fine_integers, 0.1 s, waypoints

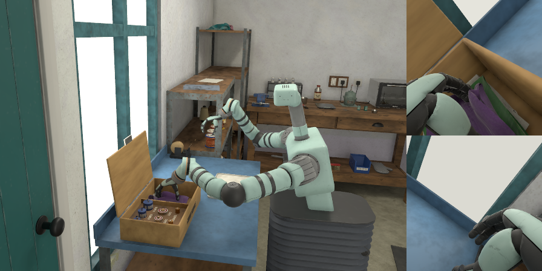R 574 -321 210, 16 26 -95, 99 0 17, 43, tips 13 12 105, 18 67 105, 3 67 105. L 676 170 31, 1 -11 -99, -100 7 -2, 76, tips 13 5 104, 18 -84 105, 4 -82 105. Base. Camera 291 1589 758, 16 -95 -28, -98 -17 3
57405,-32056,20950,-21262,-21764,-4605,4322,1270,1154,10456,1791,6734,10549,320,6739,10524,67599,17000,3096,20967,-22526,1337,7562,1250,534,10406,1756,-8373,10502,362,-8202,10475,0,0,0

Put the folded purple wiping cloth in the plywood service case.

57430,-32053,20938,-21256,-21738,-4565,4293,1280,1127,10455,1784,6666,10551,324,6714,10524,67410,16965,2933,20955,-22516,1316,8018,1357,874,10330,1756,-8300,10476,358,-8638,10478,-16,-90,-7
